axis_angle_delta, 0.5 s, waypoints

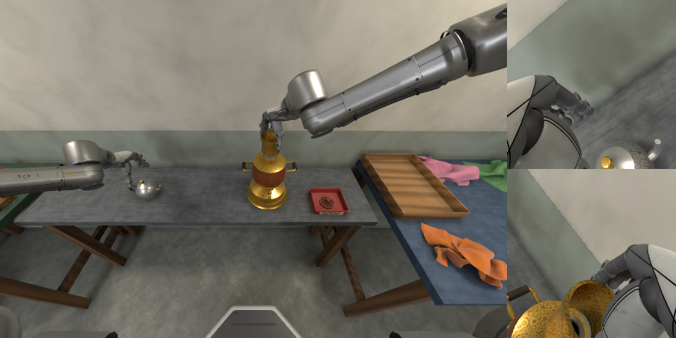R 638 -60 308, 1 0 -100, 90 44 1, 63, tips 12 9 134, 25 88 136, 7 88 135, -12 81 131. L 637 484 131, 0 0 -100, -100 3 0, 104, tips 9 10 133, 25 -111 135, 7 -113 135, -12 -113 132. Base. Head 0 46. Camera 136 2 683, 69 0 -72, 0 -100 0

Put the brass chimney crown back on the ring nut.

right position: -0.1 0.0 -3.1; rotation: -0.07 -1.00 -0.01 0.9; gripper: 4.8; thumb: -0.2 1.7 -0.1; index: -0.1 -1.2 -0.1; middle: 0.0 -0.7 -0.1; ring: 0.0 -0.2 -0.1
left position: 0.0 0.0 0.0; rotation: 0.95 0.30 -0.07 0.1; thumb: 0.0 -0.1 0.0; index: 0.0 -0.1 0.0; middle: 0.0 0.0 0.0; ring: 0.0 0.0 0.0
base: 0.0 0.0 0.0
